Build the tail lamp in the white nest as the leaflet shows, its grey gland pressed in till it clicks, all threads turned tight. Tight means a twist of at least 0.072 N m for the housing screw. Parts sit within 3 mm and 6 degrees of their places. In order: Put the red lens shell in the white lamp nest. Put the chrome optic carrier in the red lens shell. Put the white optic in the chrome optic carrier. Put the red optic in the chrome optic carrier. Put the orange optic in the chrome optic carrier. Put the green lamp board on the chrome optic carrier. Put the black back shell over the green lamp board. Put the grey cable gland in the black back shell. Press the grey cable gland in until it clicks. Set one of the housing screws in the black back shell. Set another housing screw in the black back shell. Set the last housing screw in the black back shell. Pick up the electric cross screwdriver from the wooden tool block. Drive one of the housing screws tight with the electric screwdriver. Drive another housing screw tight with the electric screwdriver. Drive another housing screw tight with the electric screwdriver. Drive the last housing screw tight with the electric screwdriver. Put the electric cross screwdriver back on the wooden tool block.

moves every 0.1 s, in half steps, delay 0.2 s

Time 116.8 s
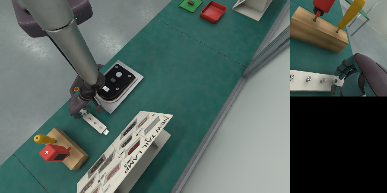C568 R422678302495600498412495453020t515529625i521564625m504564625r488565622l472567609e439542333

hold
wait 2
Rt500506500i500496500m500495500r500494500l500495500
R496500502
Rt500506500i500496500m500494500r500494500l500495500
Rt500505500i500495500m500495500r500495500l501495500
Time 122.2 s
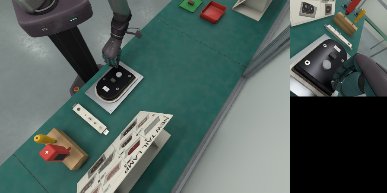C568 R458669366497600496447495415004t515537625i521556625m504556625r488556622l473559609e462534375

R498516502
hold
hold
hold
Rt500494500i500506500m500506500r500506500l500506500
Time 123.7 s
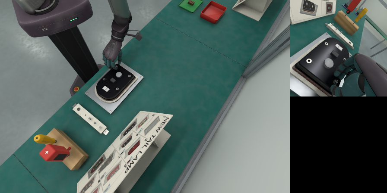C568 R457670366498600495447495415021t515528625i521564625m504564625r488565622l473567609e463535375

R466468423
R456476401
R446484381
R441490369
R437494361e461488443
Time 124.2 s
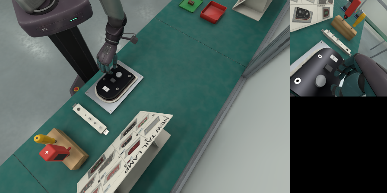C568 R451664351498600496447495415020t515529624i521564625m504564625r488565622l473567609e455527367

R435498359
R435498359
R435498359
R437500359
R439506363
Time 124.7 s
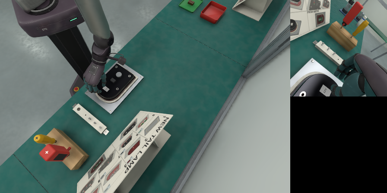C568 R440664324498600496447495415020t515529624i521564625m504564625r488565622l473567609e447526356

R444516379
R450528397
R462538421
R471542443
R485540466
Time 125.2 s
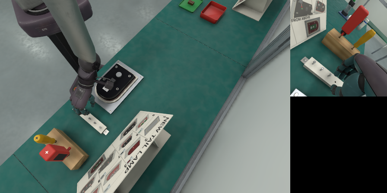C568 R431666303498600496447495415020t515529624i521564625m504564625r488565622l473567609e442529346

R490532484
R494522494
hold
hold
R498500500500498500500
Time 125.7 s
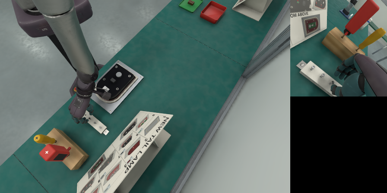C568 R429673297497600496447495415020t515529624i521564625m504564625r488565622l473567609e442536340

hold
R498498502
R498498502500500500500
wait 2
R498504502
R498512502
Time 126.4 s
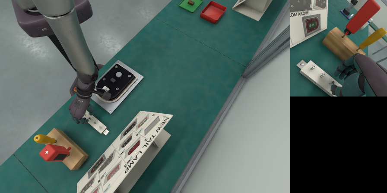C568 R429674297497600496447495415020t515529624i521564625m504564625r488565622l473567609e443537340

R498522502500502500500
R496528502
R496528502
R496524500
hold
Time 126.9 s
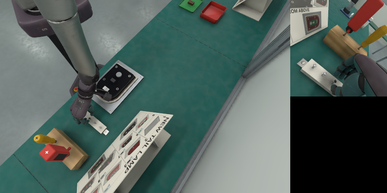C568 R429677297497600496447495415020t515529624i521564625m504564625r488565622l473567609e443539339

R498508500
hold
hold
hold
Rt500505500i500495500m500496500r500494500l500495500
hold
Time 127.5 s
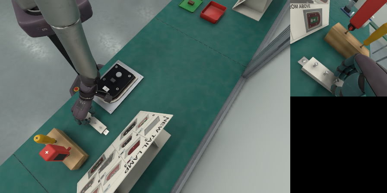C568 R429679297497600496447495416020t515529624i521564625m504564625r488565622l473567609e444542337

R498500502t500505500i500495500m500496500r500494500l500495500
Rt500505500i500495500m500495500r500496499l500495500
Rt500503500i500498500m500498500
Rt500504499i500497499r500498500
Rt499500500i500499500
